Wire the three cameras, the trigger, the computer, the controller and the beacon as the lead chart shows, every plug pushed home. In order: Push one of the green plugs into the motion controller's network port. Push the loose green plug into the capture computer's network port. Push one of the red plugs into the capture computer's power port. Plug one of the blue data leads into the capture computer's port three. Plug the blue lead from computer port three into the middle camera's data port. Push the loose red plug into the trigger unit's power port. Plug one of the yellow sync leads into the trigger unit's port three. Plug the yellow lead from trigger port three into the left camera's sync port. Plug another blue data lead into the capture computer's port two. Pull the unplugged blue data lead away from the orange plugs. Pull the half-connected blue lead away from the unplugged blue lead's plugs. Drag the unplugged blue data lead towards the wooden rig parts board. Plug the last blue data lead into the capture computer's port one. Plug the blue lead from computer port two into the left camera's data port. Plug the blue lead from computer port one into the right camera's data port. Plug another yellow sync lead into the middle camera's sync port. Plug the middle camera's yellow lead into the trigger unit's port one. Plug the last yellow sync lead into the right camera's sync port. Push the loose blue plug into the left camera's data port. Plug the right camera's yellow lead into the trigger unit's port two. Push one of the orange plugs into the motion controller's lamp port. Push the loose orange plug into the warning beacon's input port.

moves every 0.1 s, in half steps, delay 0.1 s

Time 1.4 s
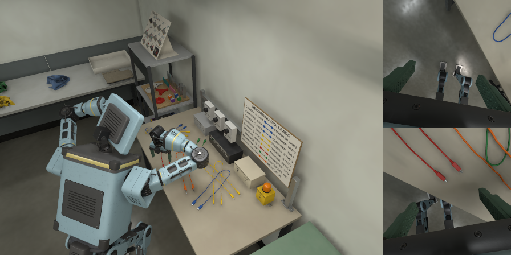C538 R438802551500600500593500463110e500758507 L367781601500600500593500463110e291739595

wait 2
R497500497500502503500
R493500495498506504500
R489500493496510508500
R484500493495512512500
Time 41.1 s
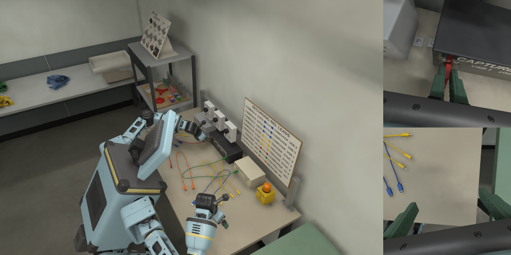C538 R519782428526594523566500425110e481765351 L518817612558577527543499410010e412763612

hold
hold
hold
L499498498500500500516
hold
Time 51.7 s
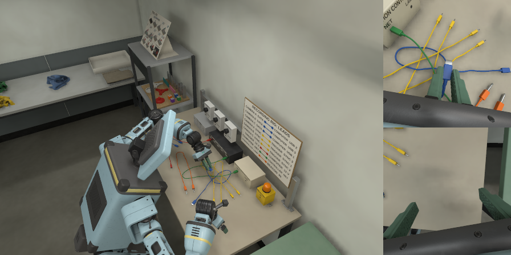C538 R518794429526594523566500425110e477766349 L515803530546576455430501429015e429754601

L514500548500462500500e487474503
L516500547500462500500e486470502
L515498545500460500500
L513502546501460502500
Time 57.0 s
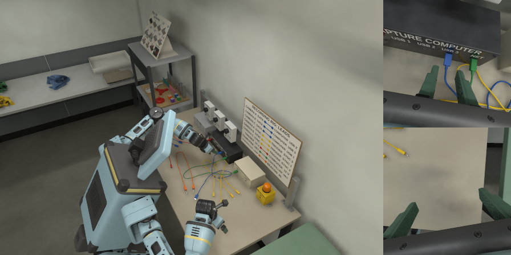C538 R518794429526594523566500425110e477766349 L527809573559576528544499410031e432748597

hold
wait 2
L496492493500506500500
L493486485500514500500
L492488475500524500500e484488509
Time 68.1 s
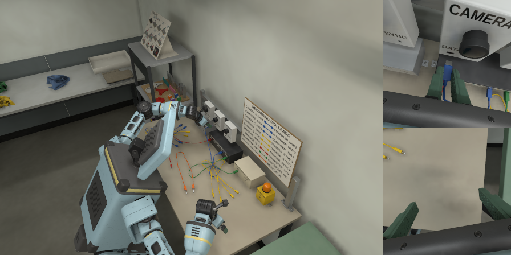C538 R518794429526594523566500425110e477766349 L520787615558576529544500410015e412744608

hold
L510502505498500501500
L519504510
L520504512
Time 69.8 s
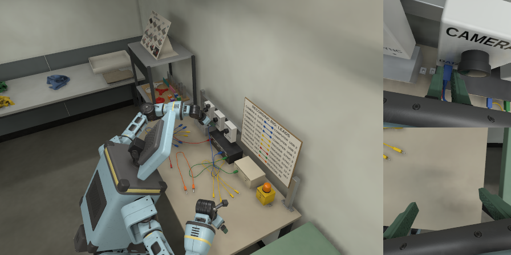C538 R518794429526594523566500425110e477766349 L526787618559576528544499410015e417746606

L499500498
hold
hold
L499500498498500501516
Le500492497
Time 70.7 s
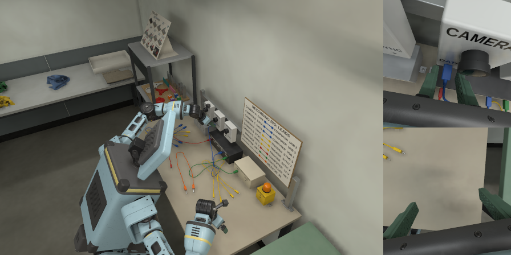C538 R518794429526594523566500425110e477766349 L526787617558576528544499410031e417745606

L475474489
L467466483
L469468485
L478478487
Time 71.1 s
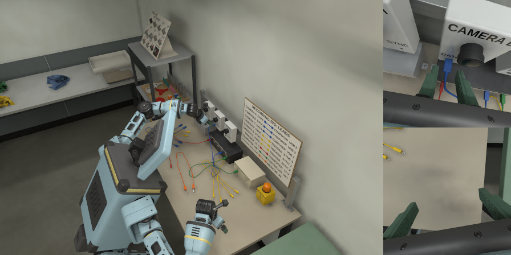C538 R518794429526594523566500425110e477766349 L521782615558576528544499410031e412743607

L489488493
hold
hold
hold
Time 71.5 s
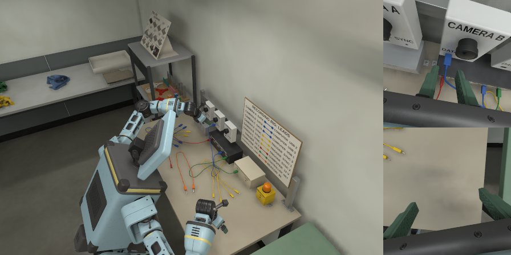C538 R518794429526594523566500425110e477766349 L518779614558576528544499410031e410742608

L481500490500500500495
L458500478
L430498467500500500500e443512522
L413498456e431526527
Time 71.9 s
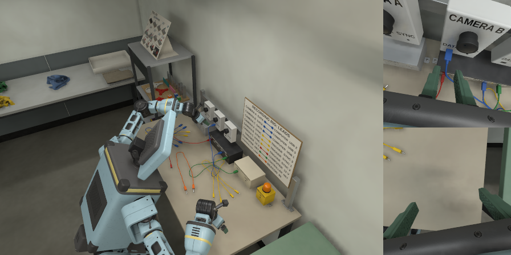C538 R518794429526594523566500425110e477766349 L512779611558576528544499410026e403742611

L403496451500502500500e427530525
L402498449501504502500e427536522
L412506449500514503500e430534517
L426514453498526501500e432528510
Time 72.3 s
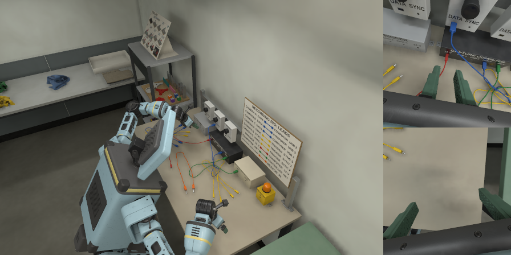C538 R518794429526594523566500425110e477766349 L491779601559576527542500409026e387749616

L449518462498534501500
L470522471498538501500
L481524474498540501500
L481522474500540500500
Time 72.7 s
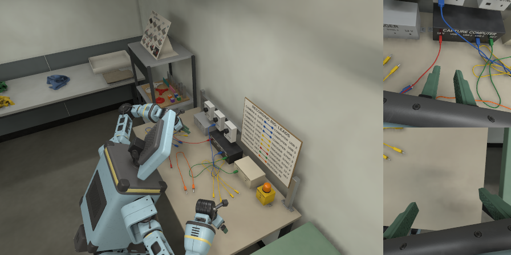C538 R518794429526594523566500425110e477766349 L482782594563576514522500402026e378753617

L481522474500538500500
L479522476500538500500
L479522476498538501500
L478522474498538501500
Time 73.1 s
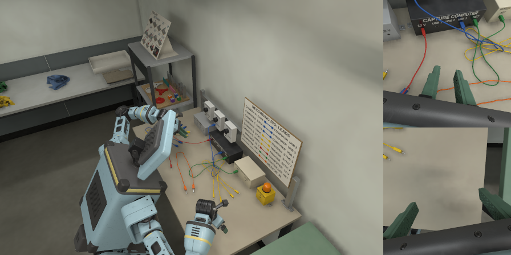C538 R518794429526594523566500425110e477766349 L477787588564577493489500401026e370759617

L478522474500538500500
L476522475500540500500
L476522475500540500500
L478522477500538500500
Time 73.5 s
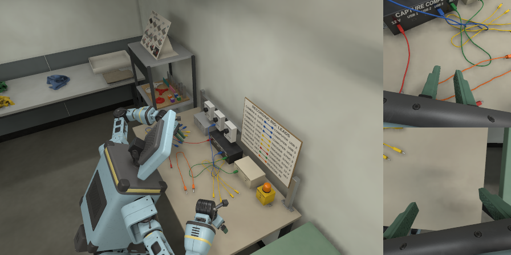C538 R518794429526594523566500425110e477766349 L473791583560577477465500406026e367761617

L478522477500538500500
L476522475498538501500
L475522477498538501500
Re500502500 L475522477500538500500e501498502
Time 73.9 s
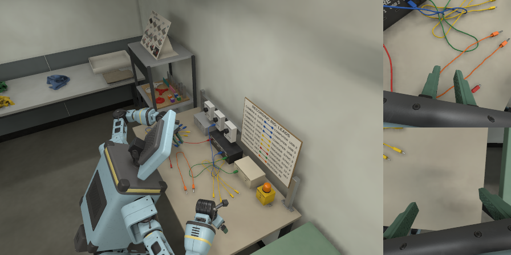C538 R518794429526594523566500425110e477766349 L467797577550577459437500422026e366764617

L475522477500538500500
L475522477500540500500
L473524478500540500500
L475522479500538500500
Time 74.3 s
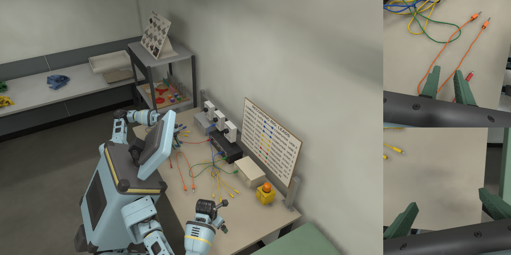C538 R518794429526594523566500425110e477766349 L462802572536577447417500444026e367764617

L473522478500538500500
L473522478500538500500
L470532473501534502500
L467540470501530502500
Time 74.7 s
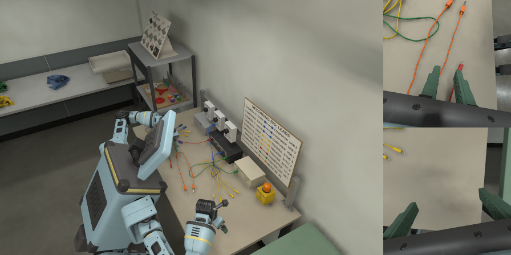C538 R518794429526594523566500425110e477766349 L456806568520577439405500468026e370766617

L472536474500520500500
L480524483500512500500
L491512492
L497504497
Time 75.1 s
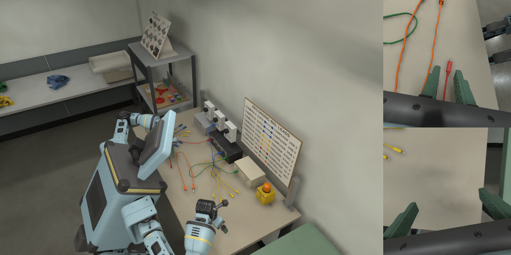C538 R518794429526594523566500425110e477766349 L451813563512577437402500482026e370767618

hold
hold
L499516490
L497534481497500500500
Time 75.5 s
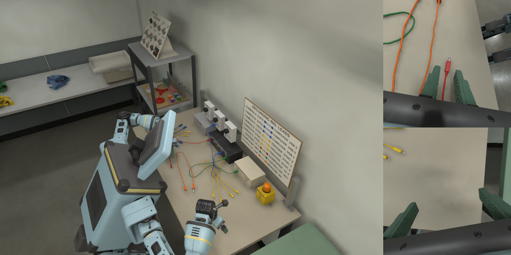C538 R518794429526594523566500425110e477766349 L451813563512577437402500481026e370767618

L498542479497502500500e507502502
L499538480e511502501
L501530486
L501526489
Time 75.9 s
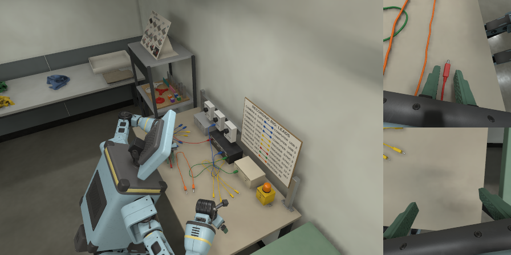C538 R518794429526594523566500425110e477766349 L450822558511576436402500482026e372769618

L501522492
L499518493
L499510496
hold
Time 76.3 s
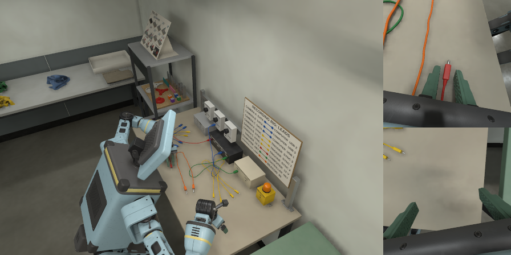C538 R518794429526594523566500425110e477766349 L450826557511576436402500482026e373770618

hold
L502504499500500500474
hold
hold
hold
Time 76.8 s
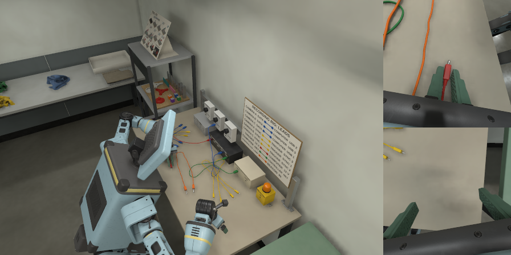C538 R518794429526594523566500425110e477766349 L450826557512576437402500482010e373770618

hold
hold
L501484504500496500500
L505460512500492500500
L511430522500484500500
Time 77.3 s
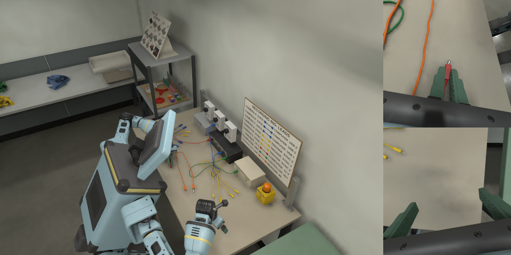C538 R518794429526594523566500425110e477766349 L451823557513576437402500480010e372769618

L514412532498478501500
L516416541500472500500
L519434547500466500500
L520462546500462500500
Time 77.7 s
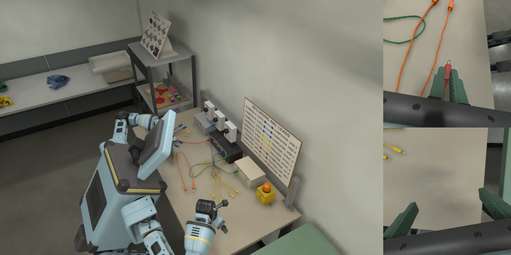C538 R518794429526594523566500425110e477766349 L454807565524577440407500463010e365766617

L520486546500462500500
L520498546500462500500
L520500546500462500500
L519500544500462500500
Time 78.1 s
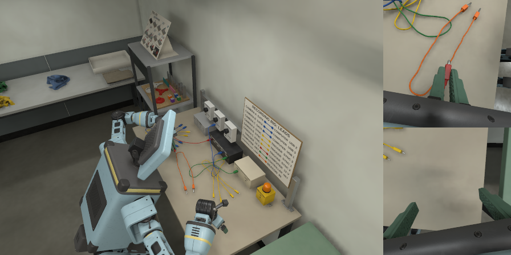C538 R518794429526594523566500425110e477766349 L458803574539576449421500439010e360766616

L518500545500462500500
L518500545500462500500
L516500547500462500500
L516502547502462499500
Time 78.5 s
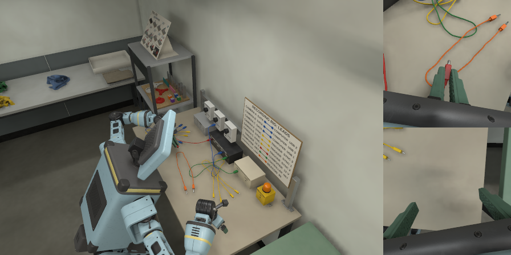C538 R518794429526594523566500425110e477766349 L462803584552576462441499419010e357767615

L516502547503462500500
L518500545501460502500
L516500547500460500500
L516500547500462500500
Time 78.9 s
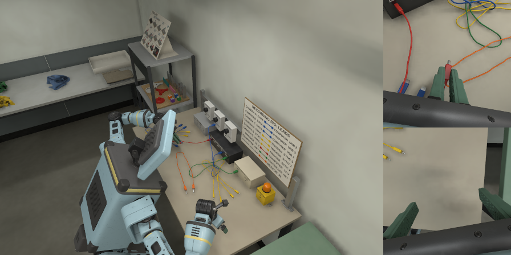C538 R518794429526594523566500425110e477766349 L466803594561577479467500406010e356767615

L514500548500462500500
L514500548502462499500
Re500502500 L516500547502462499500e510492502
L515498545500462500500
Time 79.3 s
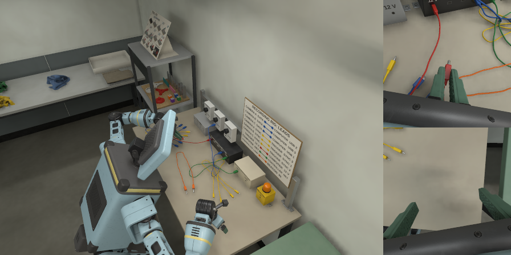C538 R518794429526594523566500425110e477766349 L469804604565576496495500400010e358767615

L513498546500462500500
L512502548501462502500
L514502548501462502500
L526508552500462500500
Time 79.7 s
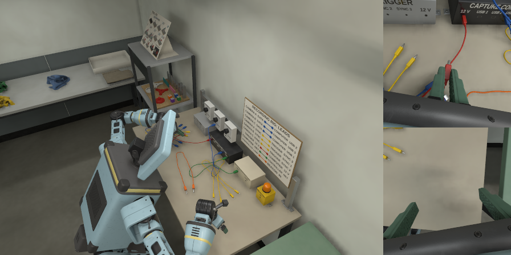C538 R518794429526594523566500425110e477766349 L472803613563576512519500402010e361766616

L541516557500466500500
L562530558500476500500e573492512
L578540552502488499500e585494507
L584542547502496499500e589498503
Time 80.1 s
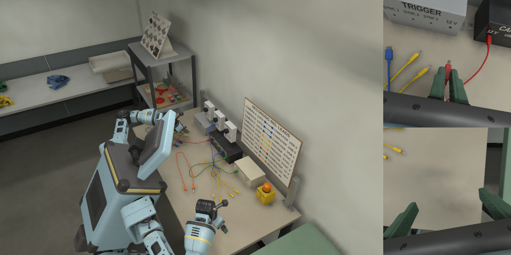C538 R518794429526594523566500425110e477766349 L483808626558577527543499410010e377764618

L579540541
L559530529
L535520517
L516508507
